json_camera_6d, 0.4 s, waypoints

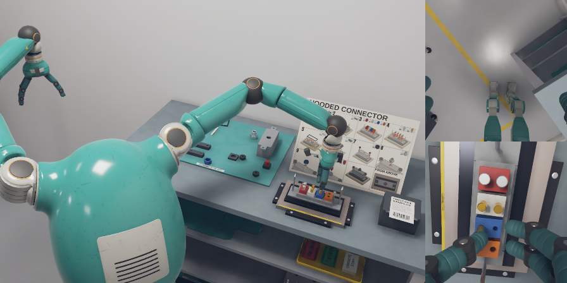R 387 146 1506, -5 84 55, 24 -52 82, 17, tips 0 -17 145, 12 17 146, -12 17 147. L -641 -168 1598, -4 84 55, 89 -22 40, 126, tips 0 75 145, 12 -74 147, -12 -74 147. Base. Camera 1031, 4 -84 -55
{"right": {"position": [0.387, 0.146, 1.506], "rotation": [-0.969, -0.170, 0.177, 0.241, -0.521, 0.819], "gripper": 0.017, "thumb": [0.000, -0.017, 0.145], "index": [0.012, 0.017, 0.146], "middle": [-0.012, 0.017, 0.147]}, "left": {"position": [-0.641, -0.168, 1.598], "rotation": [-0.457, -0.503, 0.734, 0.889, -0.224, 0.400], "gripper": 0.126, "thumb": [0.000, 0.075, 0.145], "index": [0.012, -0.074, 0.147], "middle": [-0.012, -0.074, 0.147]}, "base": [0.000, 0.000, 0.000]}

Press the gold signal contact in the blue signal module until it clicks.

{"right": {"position": [0.386, 0.157, 1.510], "rotation": [-0.969, -0.170, 0.177, 0.241, -0.521, 0.819], "gripper": 0.019, "thumb": [0.000, -0.019, 0.145], "index": [0.012, 0.018, 0.146], "middle": [-0.012, 0.017, 0.146]}, "left": {"position": [-0.640, -0.168, 1.598], "rotation": [-0.457, -0.502, 0.734, 0.889, -0.224, 0.400], "gripper": 0.126, "thumb": [0.000, 0.075, 0.145], "index": [0.012, -0.074, 0.147], "middle": [-0.012, -0.074, 0.147]}, "base": [0.000, 0.000, 0.000]}
